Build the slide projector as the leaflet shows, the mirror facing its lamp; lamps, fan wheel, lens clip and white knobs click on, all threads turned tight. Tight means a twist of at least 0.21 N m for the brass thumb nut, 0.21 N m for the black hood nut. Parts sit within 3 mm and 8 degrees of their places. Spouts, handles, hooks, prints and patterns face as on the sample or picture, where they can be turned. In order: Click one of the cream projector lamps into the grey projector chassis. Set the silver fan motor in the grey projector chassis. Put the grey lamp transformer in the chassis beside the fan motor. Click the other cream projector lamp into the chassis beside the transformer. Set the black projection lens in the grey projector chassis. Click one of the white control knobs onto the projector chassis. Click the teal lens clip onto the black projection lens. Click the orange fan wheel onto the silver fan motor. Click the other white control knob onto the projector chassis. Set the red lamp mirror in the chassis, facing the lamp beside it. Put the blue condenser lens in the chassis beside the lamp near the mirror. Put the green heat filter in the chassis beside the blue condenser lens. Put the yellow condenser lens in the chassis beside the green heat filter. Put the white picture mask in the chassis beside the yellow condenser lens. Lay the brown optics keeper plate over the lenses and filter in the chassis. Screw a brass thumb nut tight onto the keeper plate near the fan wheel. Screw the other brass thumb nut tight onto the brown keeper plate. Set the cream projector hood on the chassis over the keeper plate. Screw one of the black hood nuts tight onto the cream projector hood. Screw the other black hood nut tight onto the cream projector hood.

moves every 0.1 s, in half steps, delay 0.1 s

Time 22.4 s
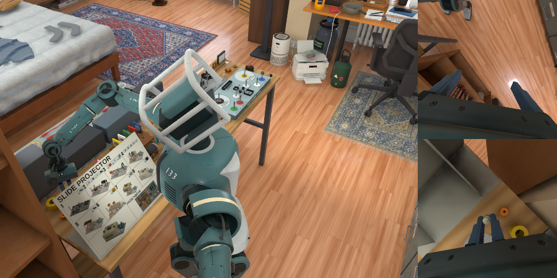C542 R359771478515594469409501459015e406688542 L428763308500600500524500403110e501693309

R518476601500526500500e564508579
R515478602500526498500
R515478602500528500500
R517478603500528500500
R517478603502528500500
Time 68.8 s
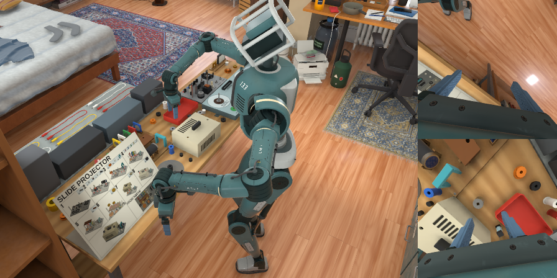C542 R448772601500600500448500585062e492701660 L460763438500600500497500400110e531693420

R448498404500470500500e439506416
R448498404500470502500e445504411
R448502404500470502500
R448504406500470500500
R450510406500470500500
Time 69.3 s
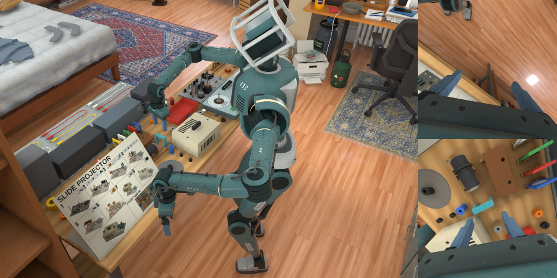C542 R435772574501600500426501567062e478703635 L460763438500600500497500400110e531693420

R451518409500472502500
R461528429500478502500
R475536459500486502500
R488530483
R497514495500498500500
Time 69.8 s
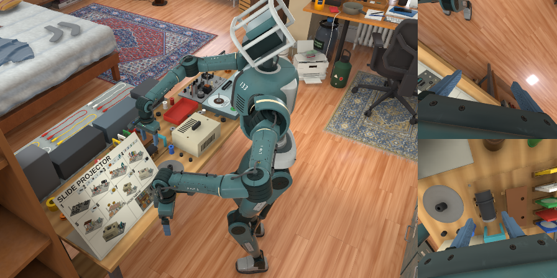C542 R427779559500600500416500554062e474708615 L460763438500600500497500400110e531693420

hold
hold
R500514502
R500532502500498502500
R500544500
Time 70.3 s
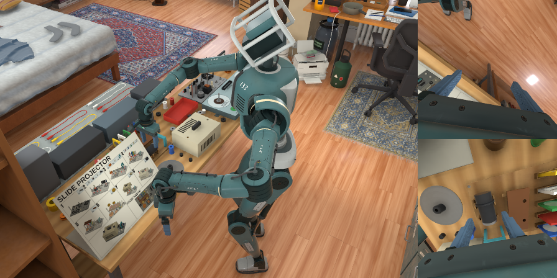C542 R427782559500600500415500553062e475710614 L460763438500600500497500400110e531693420

R502544500
R500540500
R500534500
R500520500
hold
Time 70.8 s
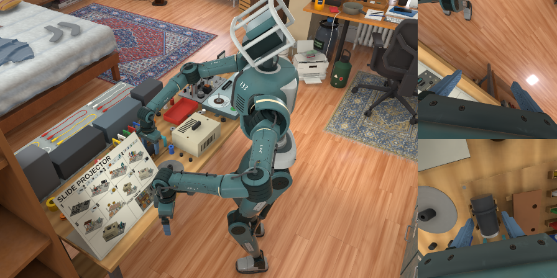C542 R427791559500600500415500553062e475715612 L460763438500600500497500400110e531693420

hold
R500500500500500500460
R500500500500500500460
R500500500500500500460
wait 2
R500500500500500500460
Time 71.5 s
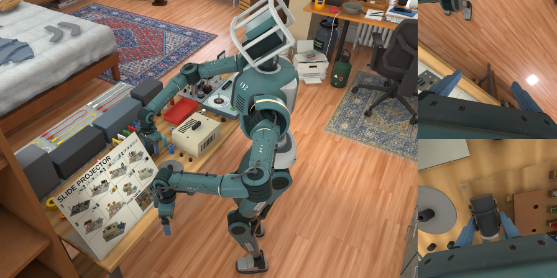C542 R427792559500600500415500553043e475715612 L460763438500600500497500400110e531693420

R500500500500500500460
R500500500500500500490
R500500500500500500490
R500500500500500500490
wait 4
R500472500
R500442502
R500416510
